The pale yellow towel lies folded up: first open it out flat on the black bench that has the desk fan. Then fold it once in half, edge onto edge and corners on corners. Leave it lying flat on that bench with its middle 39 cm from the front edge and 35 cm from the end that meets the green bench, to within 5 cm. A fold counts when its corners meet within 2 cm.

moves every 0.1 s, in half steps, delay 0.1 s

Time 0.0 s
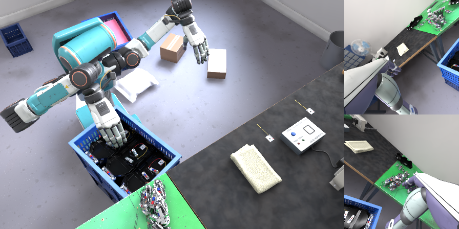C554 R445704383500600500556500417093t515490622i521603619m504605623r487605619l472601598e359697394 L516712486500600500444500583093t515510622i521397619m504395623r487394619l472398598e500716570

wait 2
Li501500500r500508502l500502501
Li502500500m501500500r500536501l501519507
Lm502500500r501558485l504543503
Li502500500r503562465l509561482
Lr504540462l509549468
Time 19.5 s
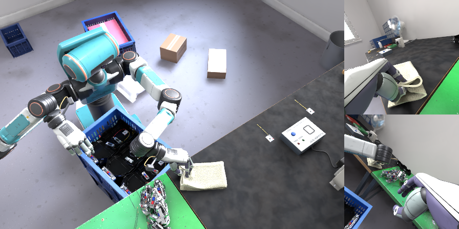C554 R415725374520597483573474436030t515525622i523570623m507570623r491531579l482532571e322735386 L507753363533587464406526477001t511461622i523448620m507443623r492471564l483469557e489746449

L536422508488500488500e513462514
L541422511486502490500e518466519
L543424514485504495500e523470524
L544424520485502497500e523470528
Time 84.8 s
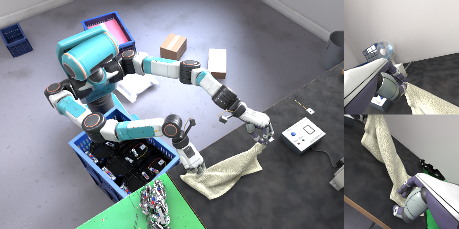C554 R517763374510599498558492419031t515524622i524571622m506569622r492531578l482532570e417735405 L579730384530584456414544524000t516457620i524442622m506443622r492472564l483469556e513735481

R502504498t500504500i500497500m500498501
Ri500498500m500500501
Rt500508498i500496499m500498499r500500498l501500499
R500506500t500501500i500497500m500499500r500501500l500500501
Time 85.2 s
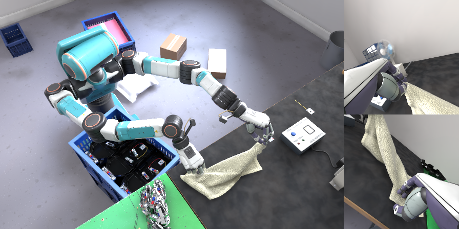C554 R517763373510600498559493420024t515528622i524568623m506567622r492531578l482532570e418734406 L579730384530584456414544524000t516457620i524442622m506443622r492472564l483469556e513735481

R502506500500500500500t500503500i500496500m500497501
R500504500
R500504500500500500500t500503501i500496500m500497501
R500506500500500498500t500501500i500499500m501500500
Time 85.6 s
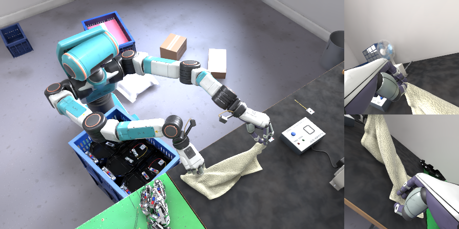C554 R518763373510599497559492420018t515531622i524564623m506565623r492532578l482532571e418735406 L579729384530584456414544524000t516457620i524442622m506443622r492472564l483469556e513735481

R502506500t501509497i499495499m500495498r500499497l501500498
R502506500500500500500t502517494i499491498m500491497r500499496l502499496
R502506500t502519492i499489497m499490496r500499496
R500502498500500498500r500499496l502499496
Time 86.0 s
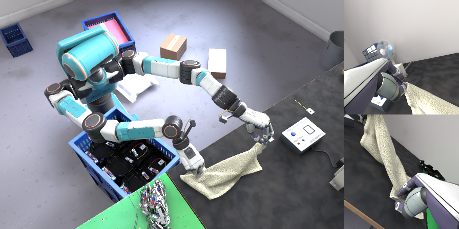C554 R518763373511599496559491420001t516542619i523558622m506559621r492531576l482531568e418735405 L579730384530584456413544524000t516457620i524442622m506443622r492472564l483469556e513735481

R500500498498500498500t501511495i499493498m499494498r500499496l502499496
R500500498498500498500r500499496
Rr500499496l501499496
Rt501512495i498491497m500494499r500499496l501500497
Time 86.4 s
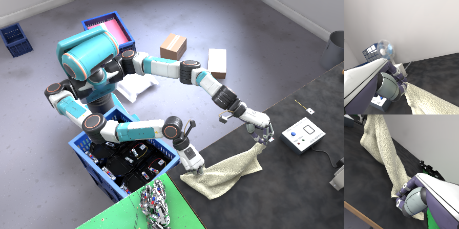C554 R518763372512599495559489420000t517543619i523557622m505556620r492530572l484530563e417735405 L579730384530584456413544524000t516457620i524442622m506443622r492472564l483469556e513735481

R500500500t501513495r500499496l500500497
Rm500494498r500499496
R500500500r500499496l500500498
Ri499490497r500499496l501501498
